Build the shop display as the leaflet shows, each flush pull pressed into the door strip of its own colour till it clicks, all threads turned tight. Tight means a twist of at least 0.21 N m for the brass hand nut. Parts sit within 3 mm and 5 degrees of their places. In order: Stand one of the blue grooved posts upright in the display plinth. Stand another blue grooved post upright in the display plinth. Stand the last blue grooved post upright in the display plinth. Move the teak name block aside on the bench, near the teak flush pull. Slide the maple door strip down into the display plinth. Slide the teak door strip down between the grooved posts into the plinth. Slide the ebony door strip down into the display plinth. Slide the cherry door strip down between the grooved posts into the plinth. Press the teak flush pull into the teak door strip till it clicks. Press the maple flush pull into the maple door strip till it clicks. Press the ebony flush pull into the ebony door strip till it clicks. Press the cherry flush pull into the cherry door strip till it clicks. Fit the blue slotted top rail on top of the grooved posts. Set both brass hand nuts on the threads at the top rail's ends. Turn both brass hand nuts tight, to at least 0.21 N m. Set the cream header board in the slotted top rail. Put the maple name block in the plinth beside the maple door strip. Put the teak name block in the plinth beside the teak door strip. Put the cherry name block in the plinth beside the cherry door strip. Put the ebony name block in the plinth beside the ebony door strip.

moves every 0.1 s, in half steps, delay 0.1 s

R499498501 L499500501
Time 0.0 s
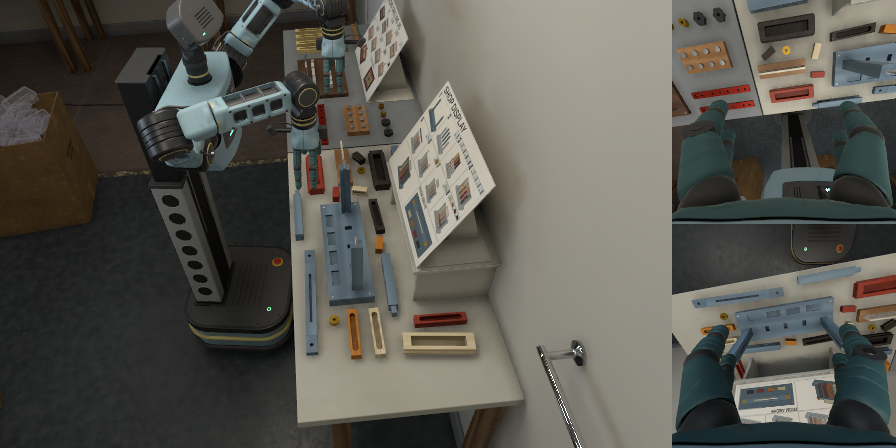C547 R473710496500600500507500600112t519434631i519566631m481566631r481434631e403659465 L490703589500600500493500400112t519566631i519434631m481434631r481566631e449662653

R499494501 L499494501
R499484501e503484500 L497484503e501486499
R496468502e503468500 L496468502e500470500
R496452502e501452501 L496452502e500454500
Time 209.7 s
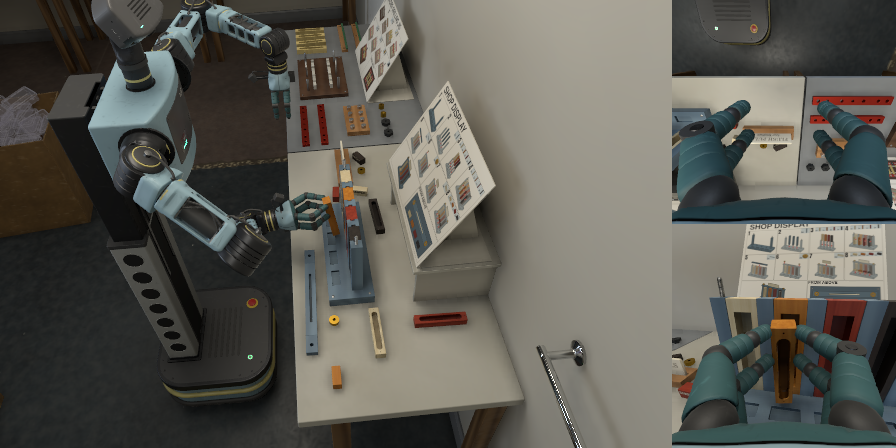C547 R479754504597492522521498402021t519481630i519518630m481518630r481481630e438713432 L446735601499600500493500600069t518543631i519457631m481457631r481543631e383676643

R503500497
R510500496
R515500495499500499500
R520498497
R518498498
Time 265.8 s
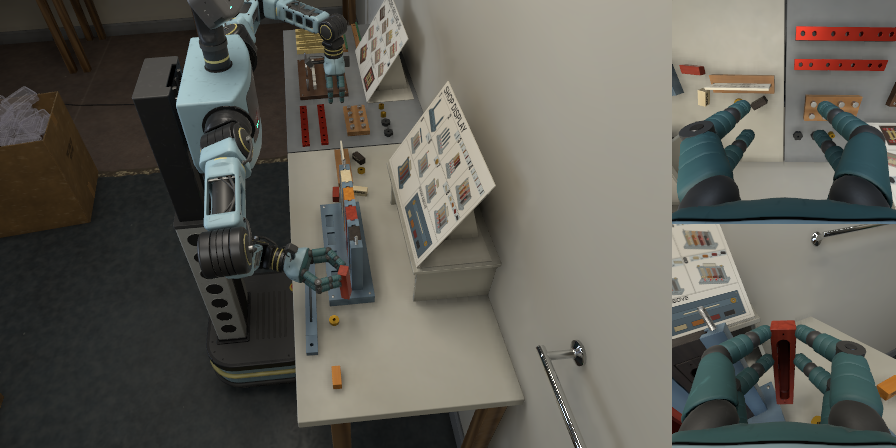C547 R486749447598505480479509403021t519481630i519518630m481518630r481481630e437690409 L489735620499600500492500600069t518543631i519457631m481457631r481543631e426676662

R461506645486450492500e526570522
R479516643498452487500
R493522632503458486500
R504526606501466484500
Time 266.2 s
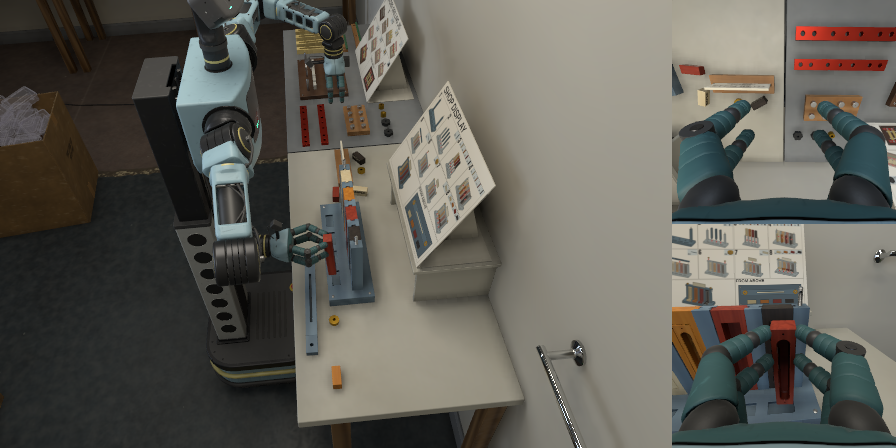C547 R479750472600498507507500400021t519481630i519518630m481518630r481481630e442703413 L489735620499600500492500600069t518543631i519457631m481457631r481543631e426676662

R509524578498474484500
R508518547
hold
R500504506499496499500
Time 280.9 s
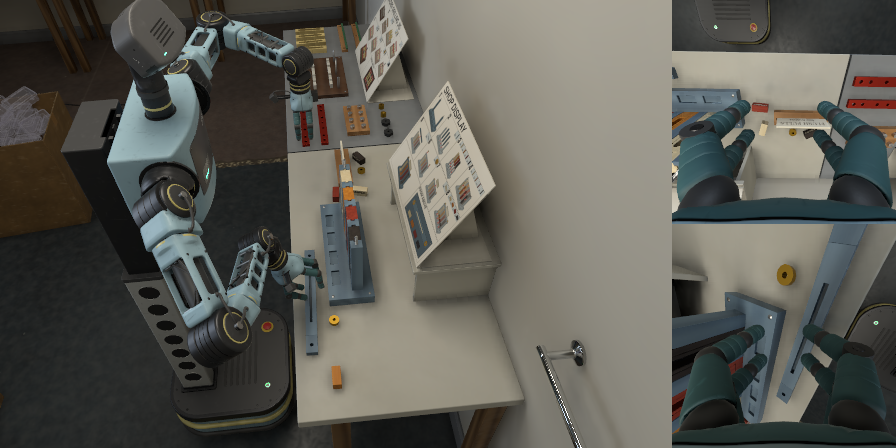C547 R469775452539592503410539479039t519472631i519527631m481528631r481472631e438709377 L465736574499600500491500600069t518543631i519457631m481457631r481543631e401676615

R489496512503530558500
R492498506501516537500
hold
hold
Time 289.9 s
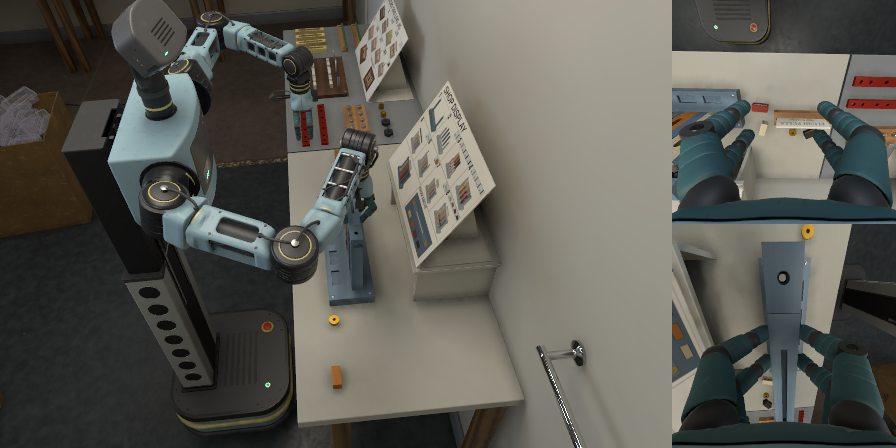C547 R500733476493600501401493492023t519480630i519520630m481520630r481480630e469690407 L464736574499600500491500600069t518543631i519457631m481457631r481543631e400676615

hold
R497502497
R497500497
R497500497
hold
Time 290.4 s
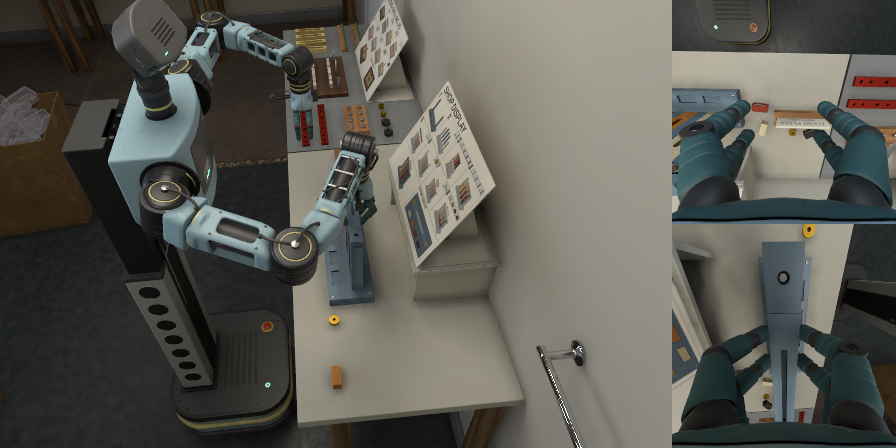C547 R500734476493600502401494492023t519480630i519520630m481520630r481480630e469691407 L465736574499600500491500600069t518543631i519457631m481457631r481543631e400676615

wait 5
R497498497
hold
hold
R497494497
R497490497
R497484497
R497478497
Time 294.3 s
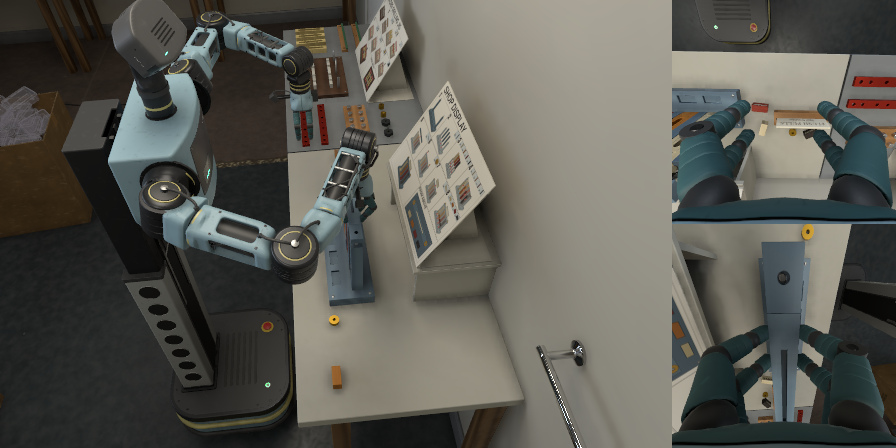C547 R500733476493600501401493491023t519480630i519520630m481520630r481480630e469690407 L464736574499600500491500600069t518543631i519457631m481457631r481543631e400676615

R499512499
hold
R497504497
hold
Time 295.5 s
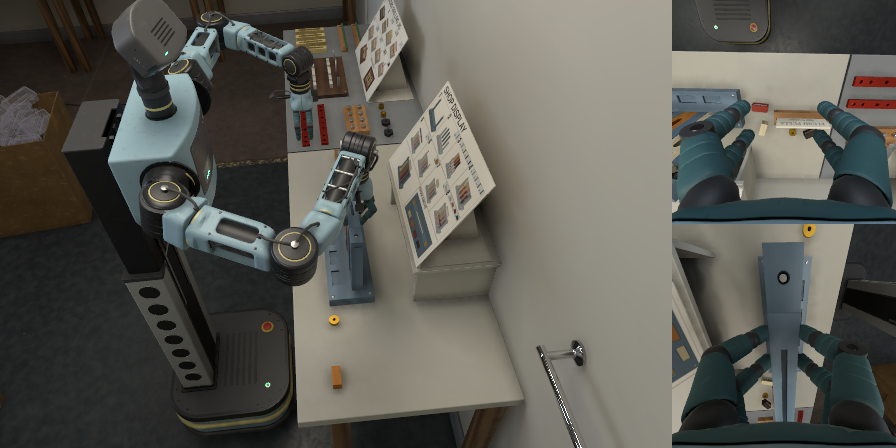C547 R500734476493600502401493491023t519480630i519520630m481520630r481480630e469690407 L464736574499600500491500600069t518543631i519457631m481457631r481543631e400676615

R497480497
R493478499499500499500
R489478497497500497500
R479482496497500497500
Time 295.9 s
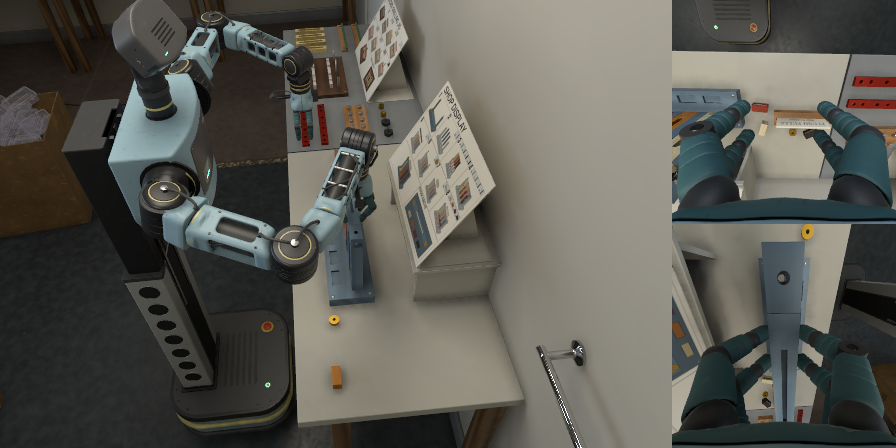C547 R499731476494600501401494491023t519480630i519520630m481520630r481480630e469689407 L465736574499600500491500600069t518543631i519457631m481457631r481543631e400676615

R472486495496500496500
R466490495496500496500e497494489
R466492495496500496500e498486490
R470494496497500497500e500480492
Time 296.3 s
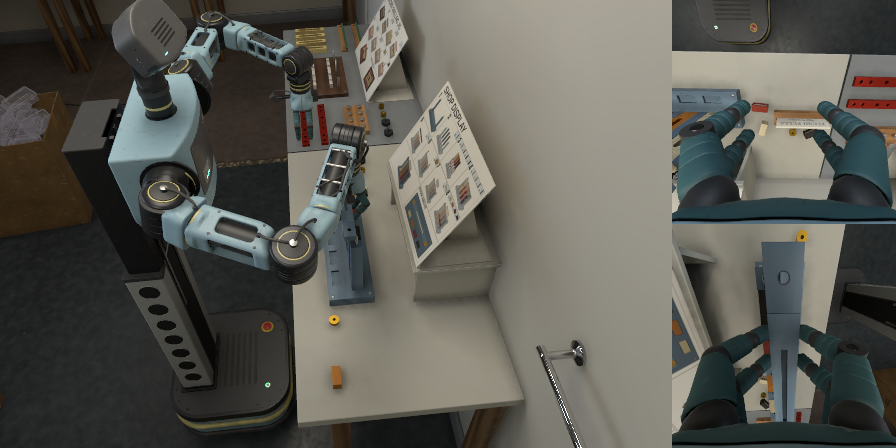C547 R494729475497600499400497491023t519480630i519520630m481520630r481480630e469688406 L464736574499600500491500600069t518543631i519457631m481457631r481543631e400676615

R477494498497500497500e501480496
Re501488499
hold
hold
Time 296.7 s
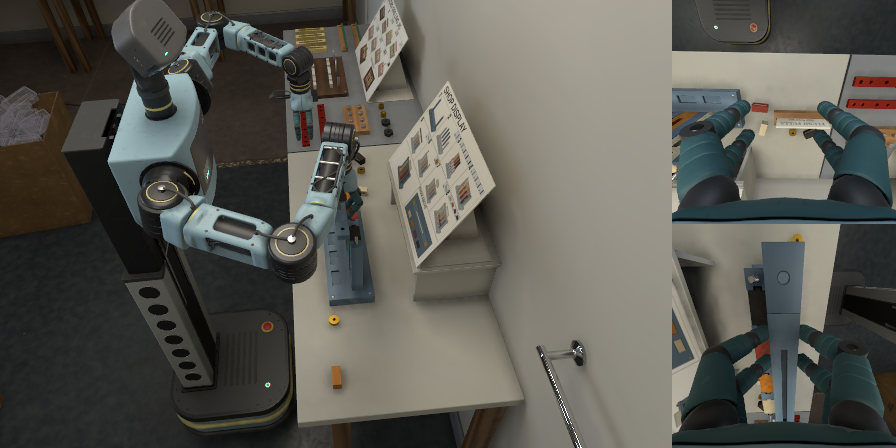C547 R492728475498600497400498491023t519480630i519520630m481520630r481480630e469685405 L464736574499600500491500600069t518543631i519457631m481457631r481543631e400676615

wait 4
R501500499503500500500
R508500497503502503500
R521500498504502504500
R531502499506500506500
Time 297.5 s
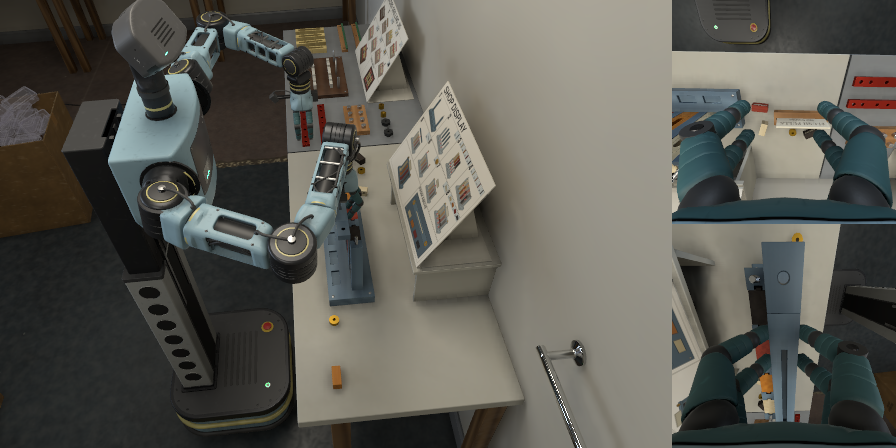C547 R493728475497600498400497492023t519480630i519520630m481520630r481480630e469685405 L464736574499600500491500600069t518543631i519457631m481457631r481543631e400676615

R538504501507500507500
R537506499507500507500
R524510498
R511514497
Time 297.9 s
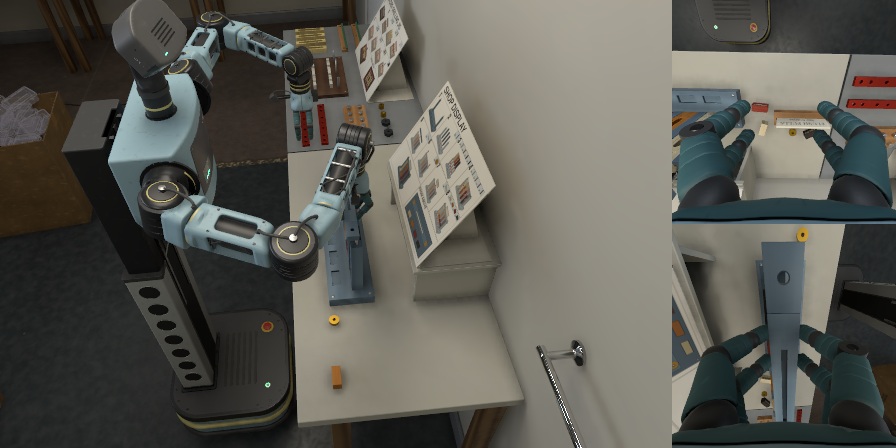C547 R499729476492600501401492492023t519480630i519520630m481520630r481480630e470686407 L465736574499600500491500600069t518543631i519457631m481457631r481543631e400676615

R501516499
R499514499
R497514497
R497514497
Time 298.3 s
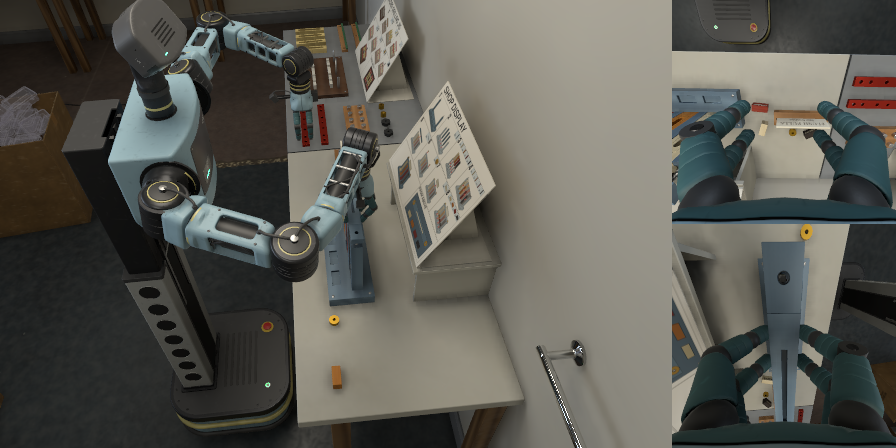C547 R500732476492600502401492492023t519480630i519520630m481520630r481480630e470687407 L464736574499600500491500600069t518543631i519457631m481457631r481543631e400676615

R497512497
hold
R497502497
hold
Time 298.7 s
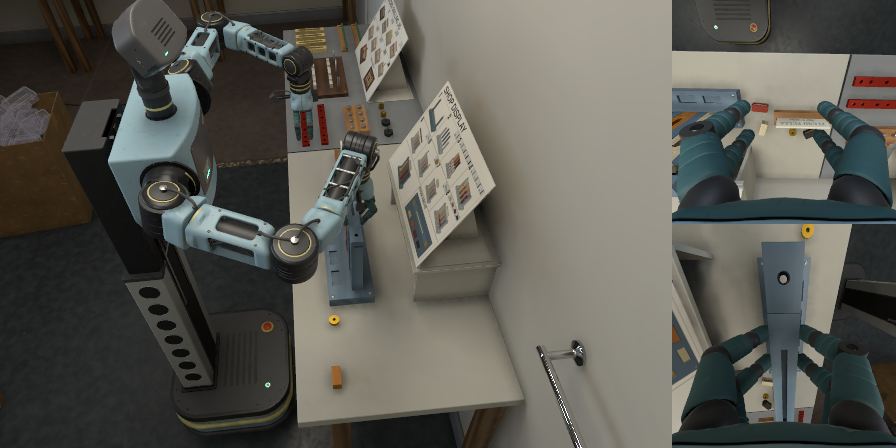C547 R500734476492600502401493492023t519480630i519520630m481520630r481480630e470688407 L464736574499600500491500600069t518543631i519457631m481457631r481543631e400676615

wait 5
R499496499
R499492499
R499484499
R497478497
R494474497
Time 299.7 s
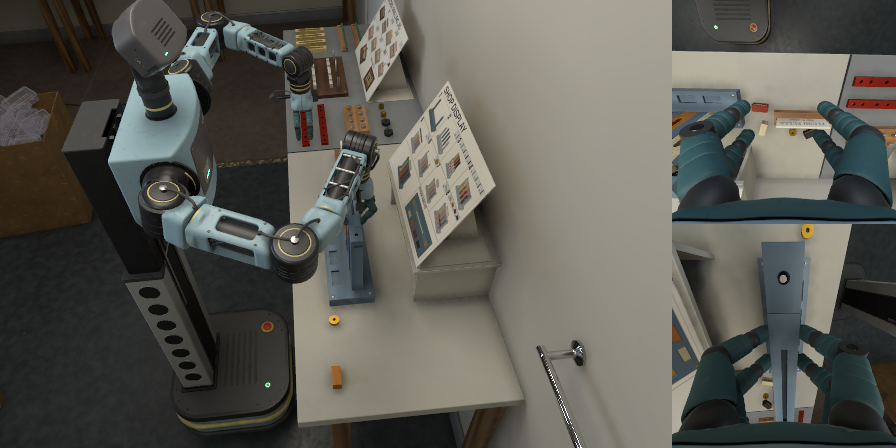C547 R500732476492600502401493492023t519480630i519520630m481520630r481480630e470687407 L465736574499600500491500600069t518543631i519457631m481457631r481543631e400676615

R491474497
R482480496500500497500
R470488496500500494500
R463494495498500493500
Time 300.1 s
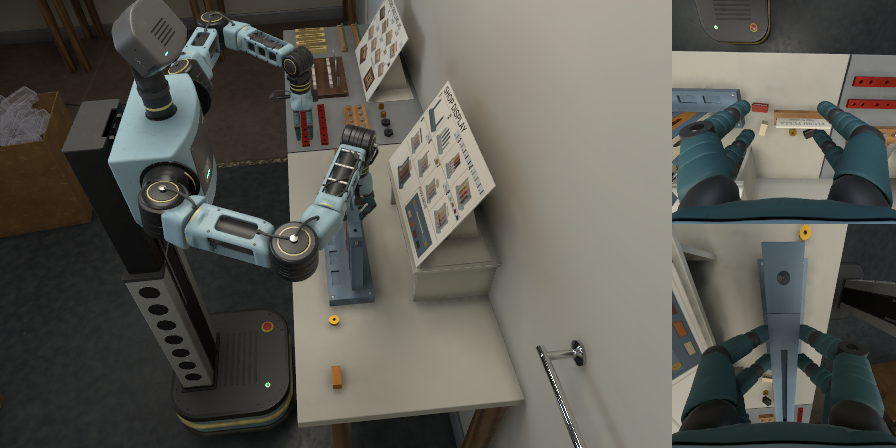C547 R498729476494600502400494492023t519480630i519520630m481520630r481480630e469686406 L465736574499600500491500600069t518543631i519457631m481457631r481543631e400676615

R462494497500500494500
R469496495500500494500
R477496498
R486498497
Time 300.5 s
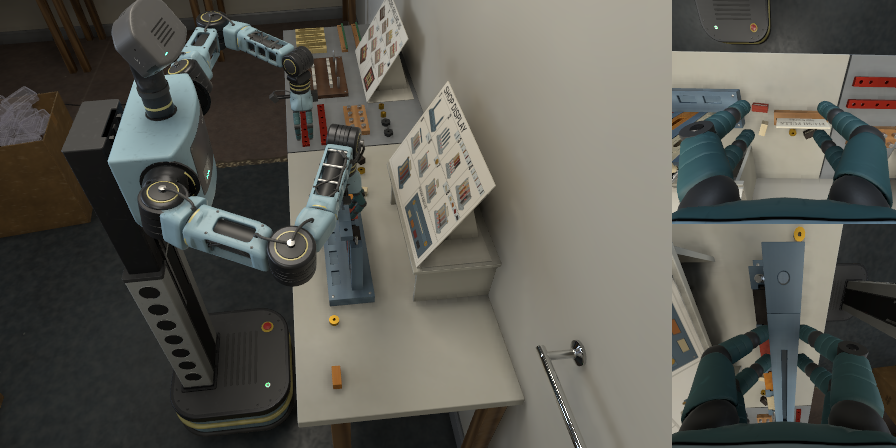C547 R493728475498600501400498492023t519480630i519520630m481520630r481480630e468686403 L464736574499600500491500600069t518543631i519457631m481457631r481543631e400676615

hold
hold
hold
hold
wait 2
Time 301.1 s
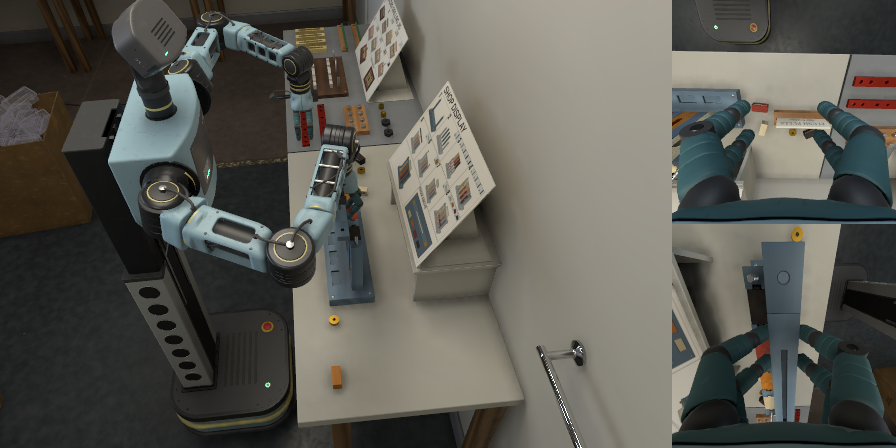C547 R492728475498600501400498492023t519480630i519520630m481520630r481480630e468686403 L464736574499600500491500600069t518543631i519457631m481457631r481543631e400676615

R503498500
R508500500
R521500501500500503500
R531502502500500506500e506494514
R535504503e507494518
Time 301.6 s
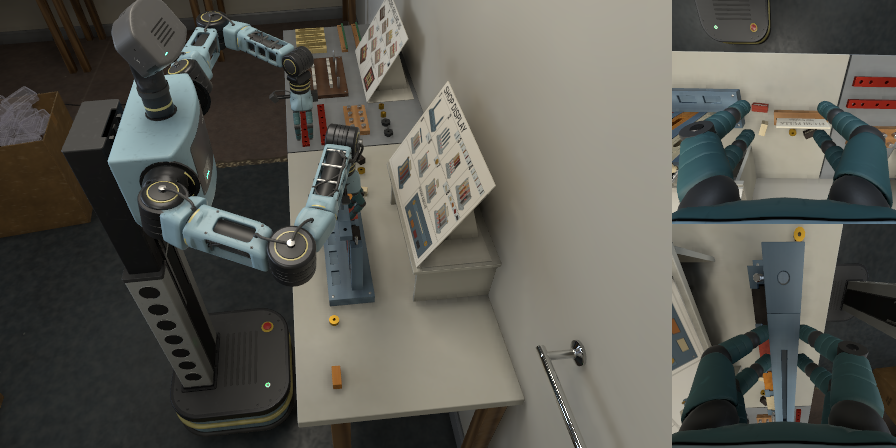C547 R496729476495600501400495492023t519480630i519520630m481520630r481480630e469686405 L464736574499600500491500600069t518543631i519457631m481457631r481543631e400676615

R534508502502500504500e507494518
R521510501
R510512498t500520492
R500514497
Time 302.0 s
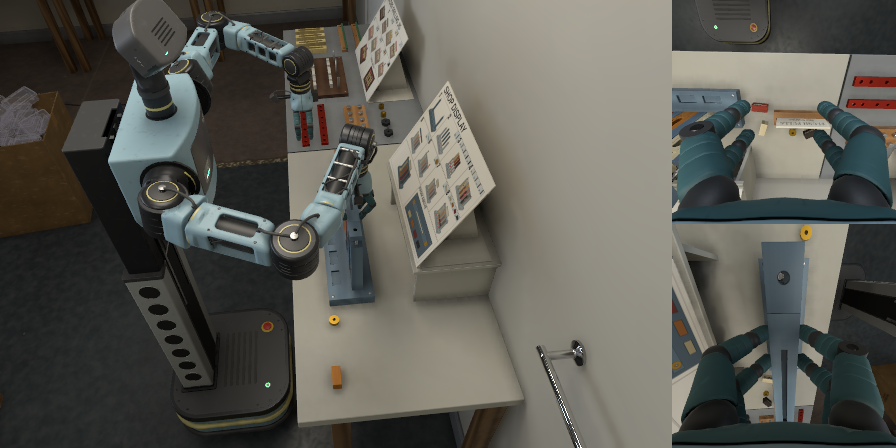C547 R500730476494600501401494492023t519480630i519520630m481520630r481480630e470686407 L465736574499600500491500600069t518543631i519457631m481457631r481543631e400676615

R497514497
R497514497
R497514497
R497514497
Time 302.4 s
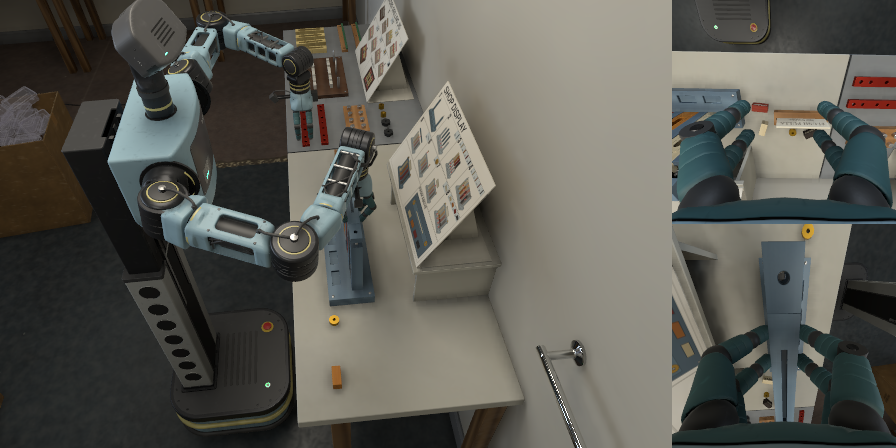C547 R499732476494600501400494492023t519480630i519520630m481520630r481480630e470687407 L464736574499600500491500600069t518543631i519457631m481457631r481543631e400676615

R499512499
hold
hold
hold
hold
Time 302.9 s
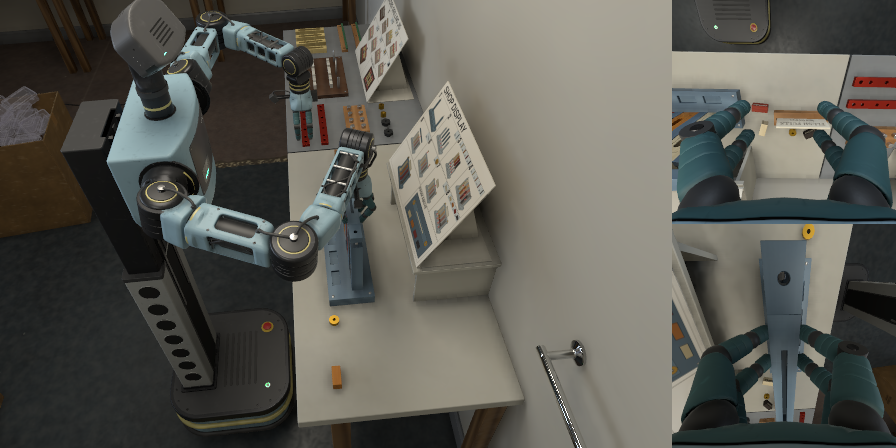C547 R499733476495600501400495492023t519480630i519520630m481520630r481480630e470687407 L464736574499600500491500600069t518543631i519457631m481457631r481543631e401676615

hold
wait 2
R497506497
R497498497
R497484497
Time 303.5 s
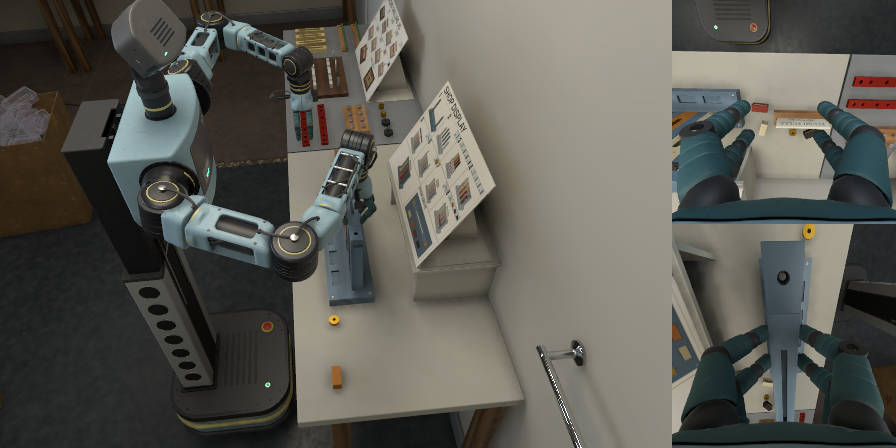C547 R500734476494600501400494492023t519480630i519520630m481520630r481480630e470687407 L465736574499600500491500600069t518543631i519457631m481457631r481543631e400676615

R496476499
R496472499
R494472497
R484480496503498500500
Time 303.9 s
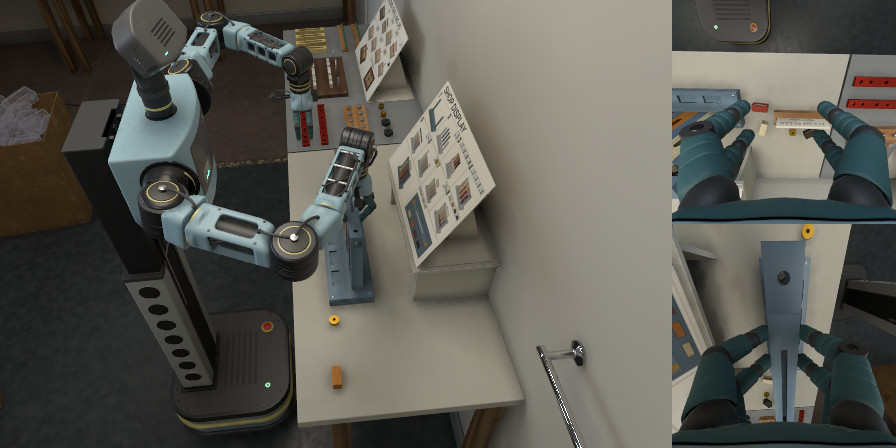C547 R499730476494600501400494492023t519480630i519520630m481520630r481480630e470686407 L464736574499600500491500600069t518543631i519457631m481457631r481543631e400676615

R473492494504498498500
R465500494507500498500
R463504492507500498500
R469504492507500498500
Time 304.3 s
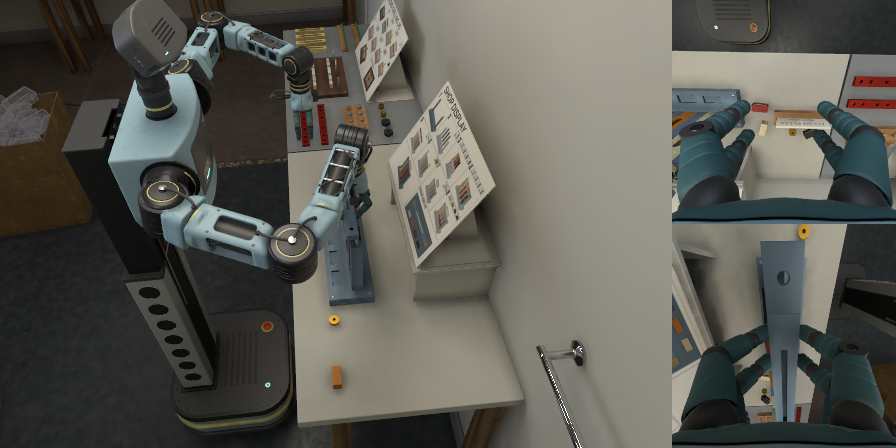C547 R495729476495600504400496492023t519480630i519520630m481520630r481480630e468686403 L464736574499600500491500600069t518543631i519457631m481457631r481543631e400676615

R476504493
R486502497
hold
hold
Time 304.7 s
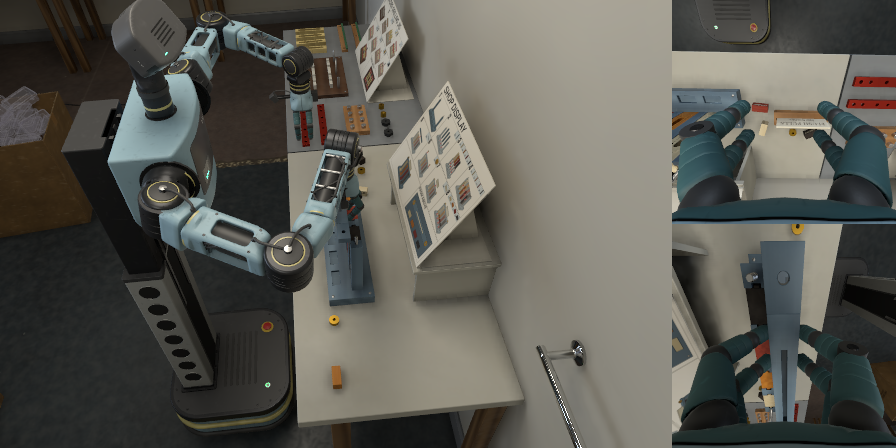C547 R492730475496600506400496491023t519480630i519520630m481520630r481480630e467687401 L464736574499600500491500600069t518543631i519457631m481457631r481543631e400676615

hold
R497498497
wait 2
R503498497
R510498498
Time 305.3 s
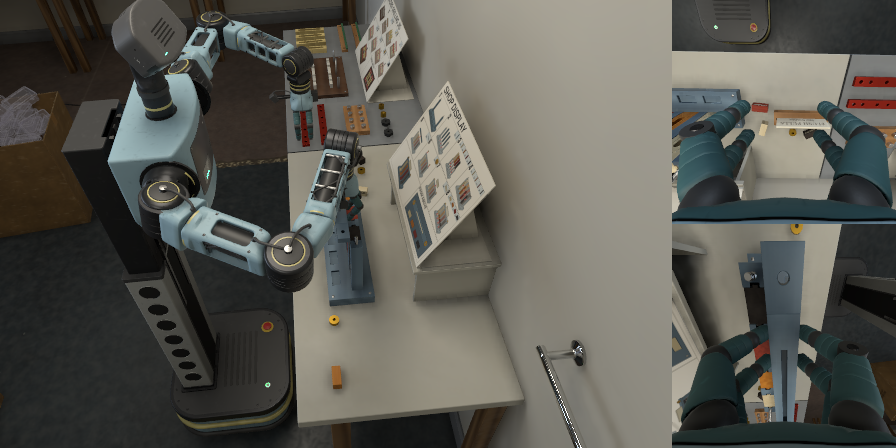C547 R492730475496600506400496491023t519480630i519520630m481520630r481480630e468687401 L464736574499600500491500600069t518543631i519457631m481457631r481543631e400676615

R521498501499500499500
R530498501498500496500
R534498502498502496500
R533500501498502496500
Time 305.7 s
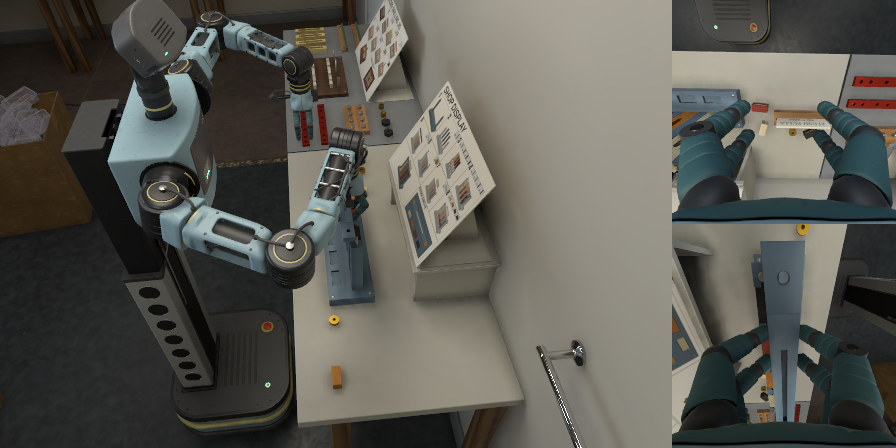C547 R497729476497600505400497491023t519480630i519520630m481520630r481480630e468687403 L465736574499600500491500600069t518543631i519457631m481457631r481543631e400676615

R523506500
R510512498
R500514497
R497514497
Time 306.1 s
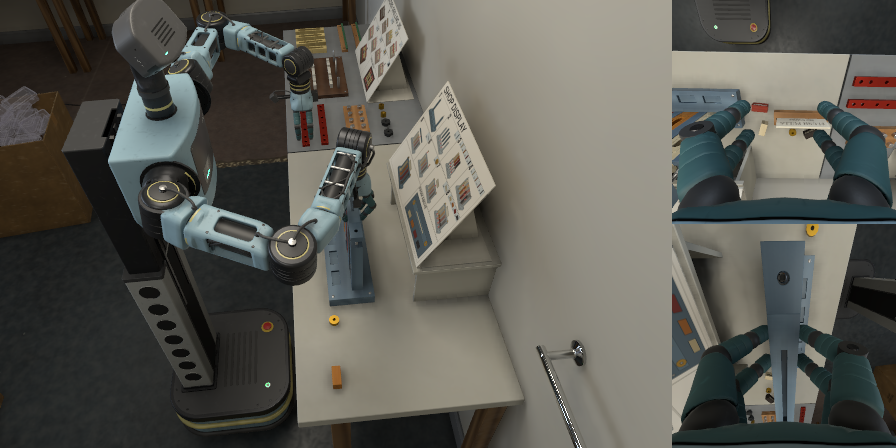C547 R500731476498600504400498492023t519480630i519520630m481520630r481480630e469687405 L465736574499600500491500600069t518543631i519457631m481457631r481543631e400676615

R497514497
R499514499
R499510499
R499508499
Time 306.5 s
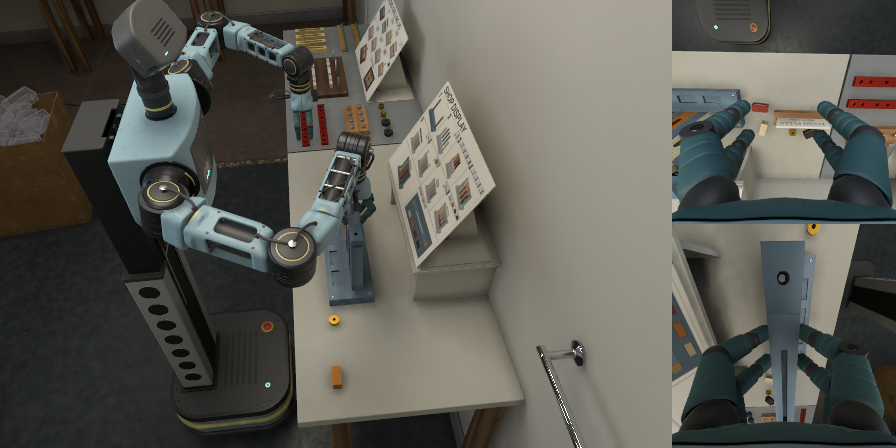C547 R500734476498600504400498492023t519480630i519520630m481520630r481480630e469688405 L464736574499600500491500600069t518543631i519457631m481457631r481543631e400676615

hold
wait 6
R497500497
R497502497
R497508497499500499500
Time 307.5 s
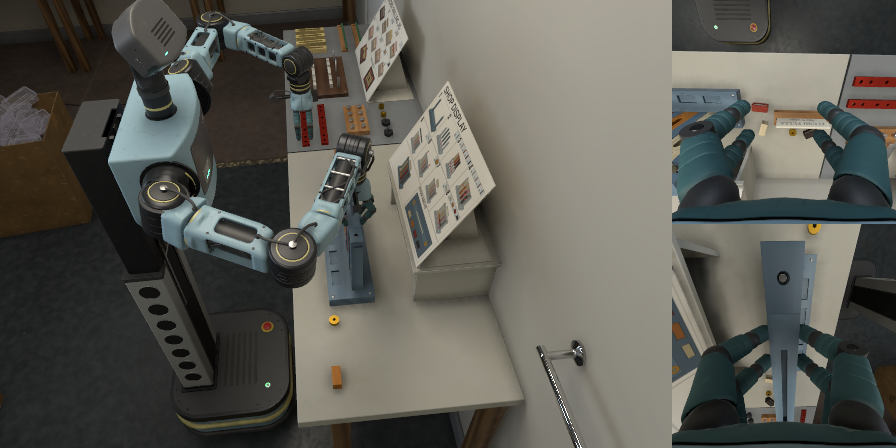C547 R500735476498600504400498492023t519480630i519520630m481520630r481480630e469689404 L464736574499600500491500600069t518543631i519457631m481457631r481543631e400676615

R499514499
R499518499
R499520499
R497516497
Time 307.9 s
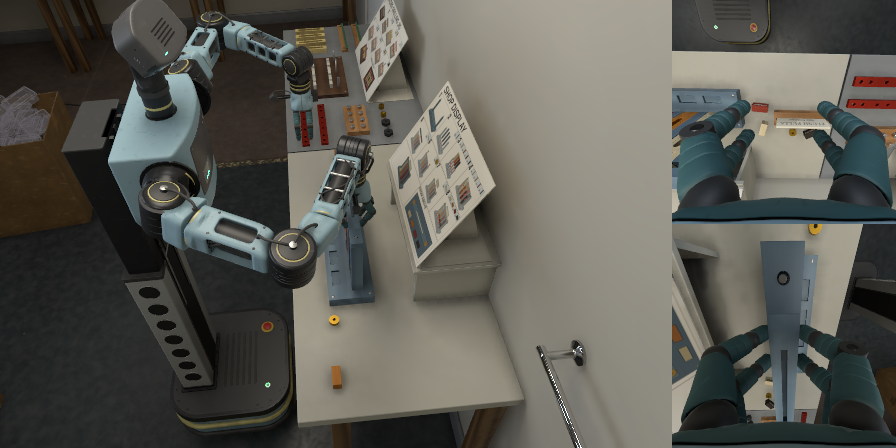C547 R500737476498600503400499492023t519480630i519520630m481520630r481480630e469690405 L464736574499600500491500600069t518543631i519457631m481457631r481543631e400676615

R498512496
hold
hold
hold
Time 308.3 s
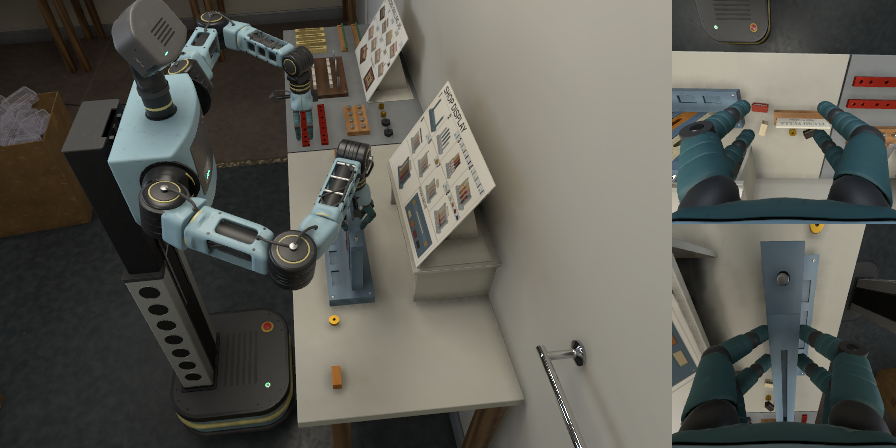C547 R500739476498600503400499492023t519480630i519520630m481520630r481480630e468690405 L464736574499600500491500600069t518543631i519457631m481457631r481543631e400676615

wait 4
Rt500510497i500482493m500481493r500519492 Lt500488500i500512500m500512500r500487500
Rt500499500i500499500m500499500r500499500
Rt500498500i500502500m500502500r500498500 Lt500488500i500512500m500512500r500488500
Rt500496500i500504500m500504500r500496500 Lt500488500i500512500m500512500r500488500
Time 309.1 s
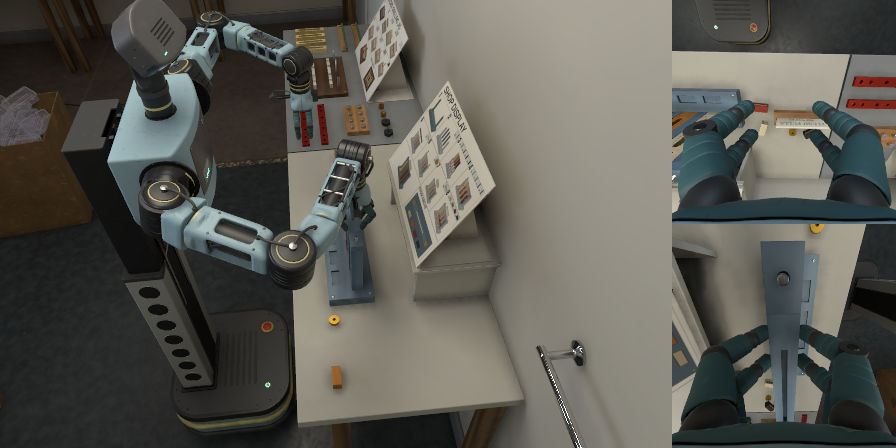C547 R500739476498600503400499492027t519478630i519522631m481522631r481478630e468690405 L464736574499600500491500600048t518532631i519467631m481467631r481532631e400676615

Rt500496500i500504500m500504500r500497500 Lt500492500r500492500
Rt500497500r500497500 Lt500493498i500511498m500511498r500489498
Ri500503500m500503500 Lt500496500i500504500m500504500r500496500
Rt500498500r500497500 Lt500494498i500508498m500508498r500492498
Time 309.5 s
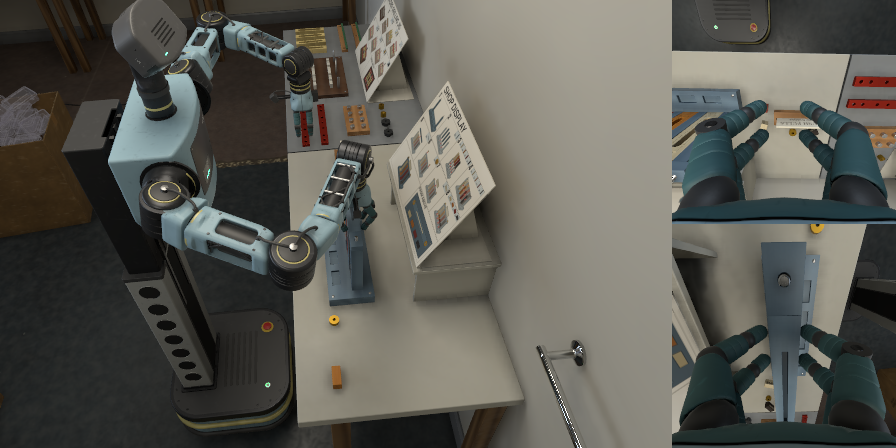C547 R500739476498600503400499492034t519475630i519525631m481525631r481476630e468690404 L465736574499600500491500600030t518523630i519477631m481477631r481523630e400676615

Rt500498501i500502500m500502500r500497501 Lt500485496i500520493m500520493r500480493
Rt500498501i500502500m500502500 Lt500496499i500506499m500506499r500494499
R499500499 Lt500504502i500496502m500496502r500504502
hold
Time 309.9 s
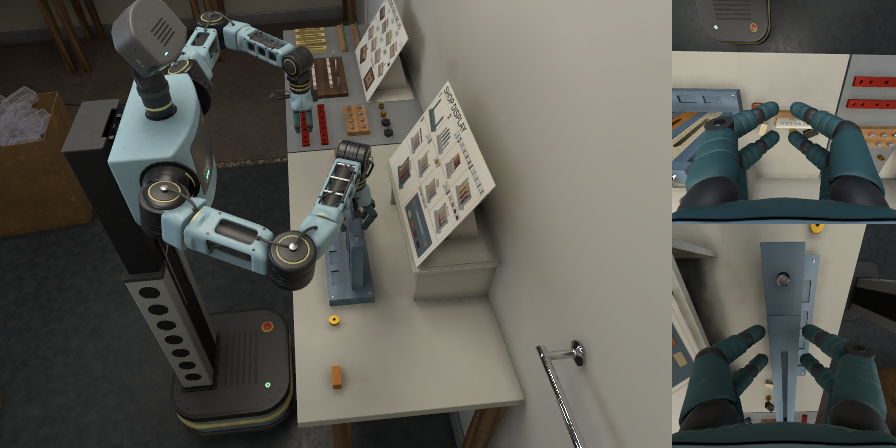C547 R500739476498600503400499492038t519473631i519527631m481527631r481473631e468690404 L464736574499600500491500600009t518513628i519489628m481489628r481511627e400676615

hold
hold
R497486497 L503502497500490500500
R497466497 L511510497497472503500
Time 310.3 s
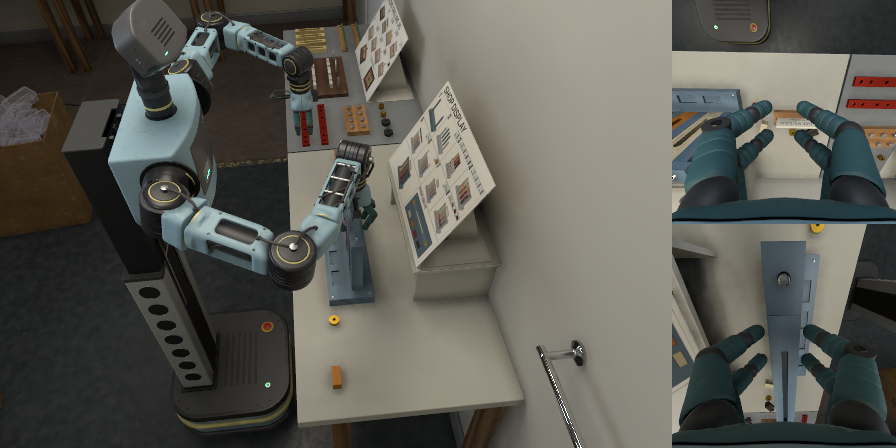C547 R500739476498600503400499492039t519472631i519528631m481528631r481472631e468690405 L464736574499600500491500600025t518521631i519480631m481480631r481520631e400676615

R496448496500498500500t500505500i500496500m500496500r500505500 L523520497496444504500
R493440493500494500500 L534530496493418507500
R477446484500480500500r500505500e497476483 L545538496493398507500
R454460470501460499500t500503500i500496500m500496500r500504500e486480462 L554544496493386507500
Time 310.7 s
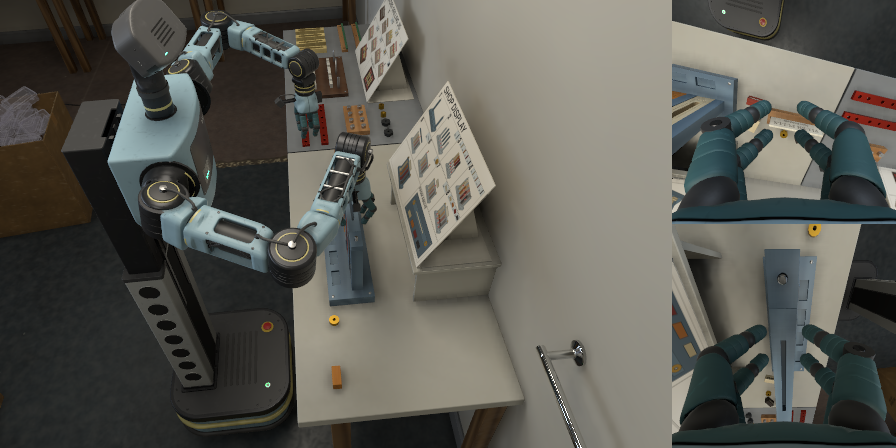C547 R499731475499600504401499490032t519476631i519525631m481525631r481476631e469687404 L469740573496600496457502590026t518521631i519479631m481479631r481521631e407675614

R430486452501440499500r500504499e473492441 L559546499496382507500
R411514434500424500500t500511497i500485496m500484496r500516495e459506425 L561546500497380506500
R408544423499420501500t500504499i500494499m500494499r500507498e447514416 L562546504499378507500
R418570415497428503500t500512496i500483494m500483494r500518494 L565546507500378506500
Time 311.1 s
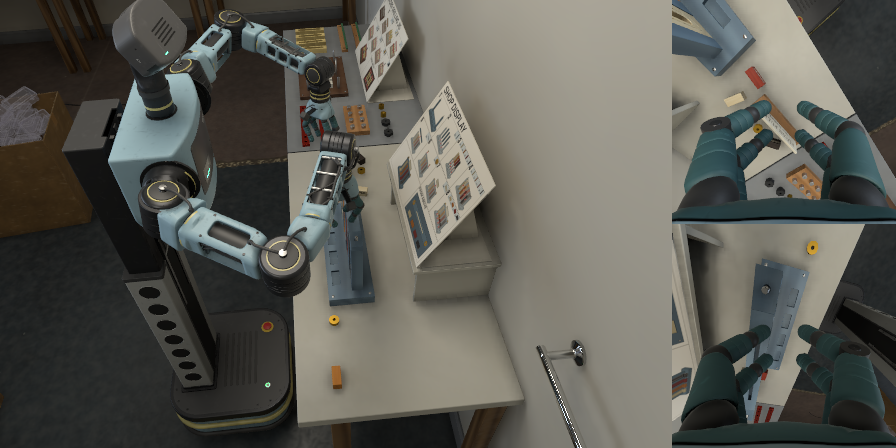C547 R488729467499600504410501456018t519483630i519517629m481517629r481484629e462686391 L479748574496599491409500541026t518521631i519479631m481479631r481521631e416675611

R437592415494444503500t500495502i500506502m500506502r500492503 L567548511500378506500e555502478
R457606415494464503500r500491503 L565550516503378506500
R480616417 L566550521503378506500
R501622421496502502500 L563552524506378506500
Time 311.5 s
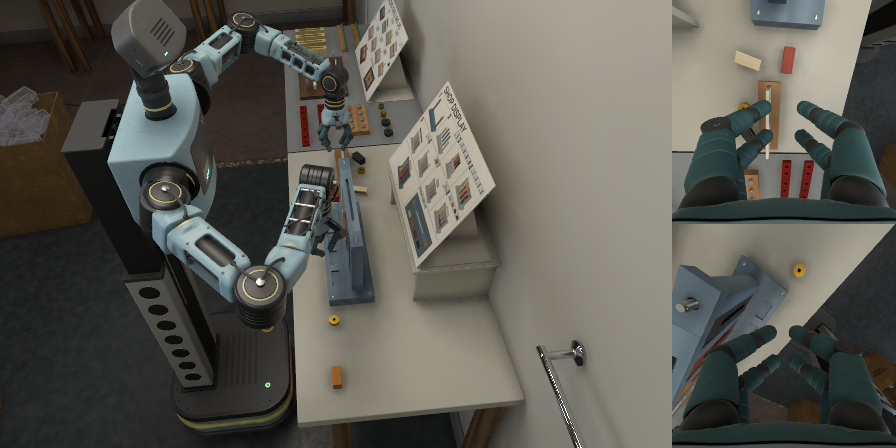C547 R478748451497600500429498430023t519480631i519519630m481519630r481482631e451691379 L493758576498599489408494461026t518521631i519479631m481479631r481521631e426676607

R517622427499514499500 L561552526506378506500
R527618434498522496500 L559554528509378505500e554518463
R529602444500524494500 L554554530510384504500e556516459
R526580456500522494500 L546552530513392504500
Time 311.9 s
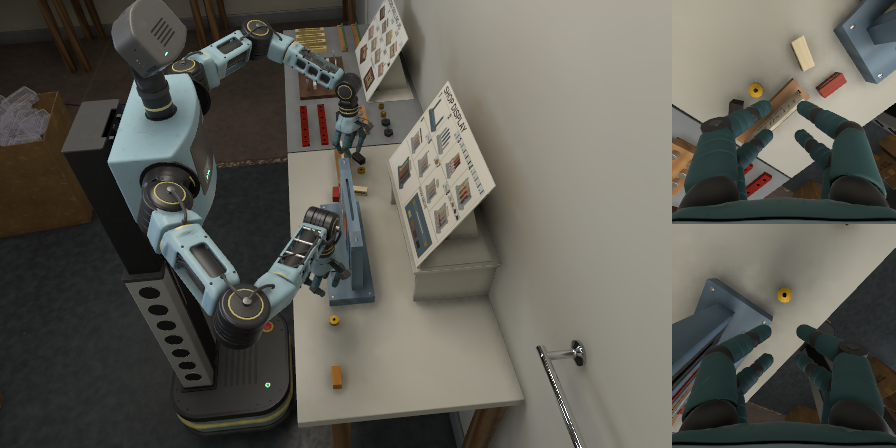C547 R481766440497600500423498436025t519479631i519521631m481521631r481479631e445695375 L502766581500600492450493414026t518521631i519479631m481479631r481521631e436679601

R518552470500516494500 L536546526511408503500
R510526484 L524538521510426501500
L516524515508450500500
L507512507506474500500
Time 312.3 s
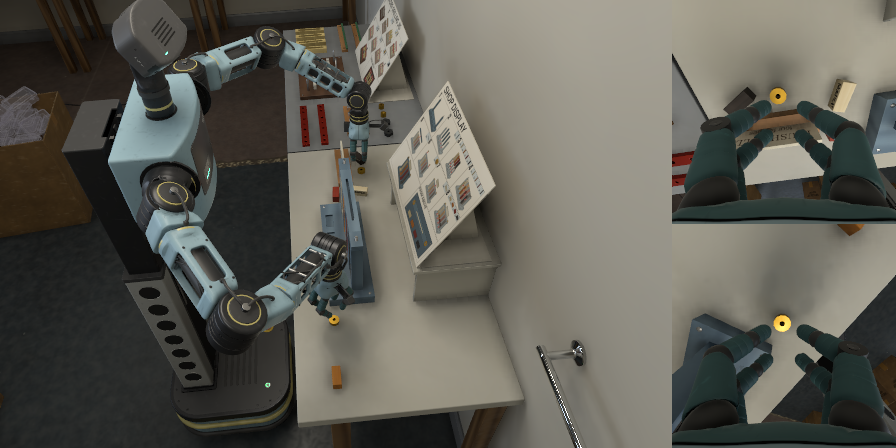C547 R484775435499600500418499443025t519479631i519521631m481521631r481479631e444696375 L508774585500600498501498400026t518521631i519479631m481479631r481521631e442683596

hold
L499500501501498499500
hold
hold
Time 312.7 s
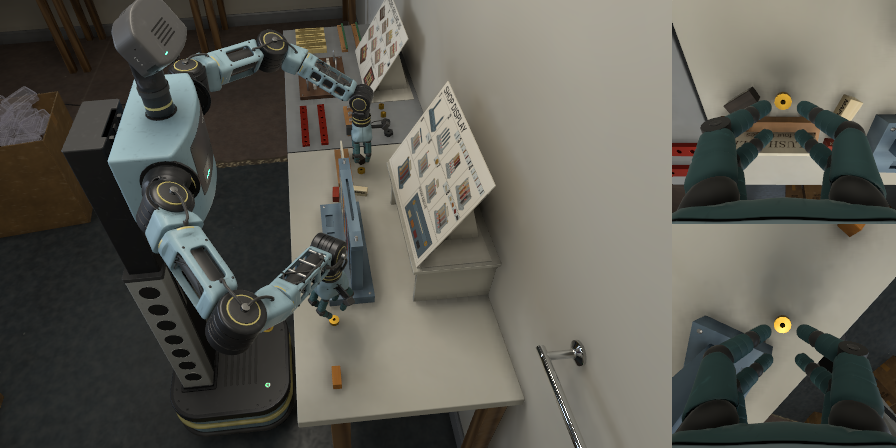C547 R485775435500600500418500443025t519479631i519521631m481521631r481479631e444696375 L509775586500600500508500400026t518521631i519479631m481479631r481521631e442683595

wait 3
L496498499
L493496499
R499500501 L490496499
L489496500
